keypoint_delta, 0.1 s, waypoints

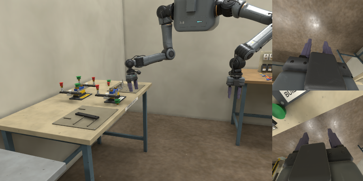R -31 444 1577, 15 99 -9, 53 0 85, 68. L 602 407 1215, 0 100 0, -96 0 29, 41. Base. Camera 544, -1 28 96, 100 3 0

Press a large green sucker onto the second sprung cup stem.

R478508496474499503514499468 L499500500502501500502500500 B500500500
